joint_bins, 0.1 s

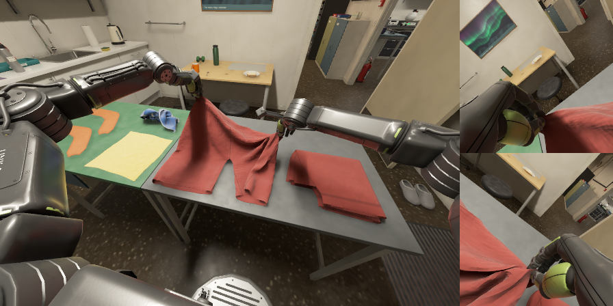R joints 98 19 -101 80 -126 63 -107, 649 -45 947, 18 0 -98, 98 1 18, 0, tips 14 49 121, 23 57 125, 4 57 126, -12 51 122, -28 53 110. L joints 108 51 -102 76 75 -41 30, 688 321 1054, 34 -3 -94, -94 8 -34, 0, tips 18 -47 121, 23 -59 126, 3 -51 123, -12 -50 122, -28 -52 109. Torso joints 358. Base. Head 15 44. Camera 104 23 1331, 70 19 -69, 26 -97 0

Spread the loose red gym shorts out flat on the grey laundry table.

128 128 128 128 128 128 128 0 128 128 128 128 128 128 128 128 128 128 128 128 128 128 128 128 128 128 128 128 128 128 0 128 128 128 128 128 128 128 128 128 128 128 128 128 128 128 128 128 128 128 128 128
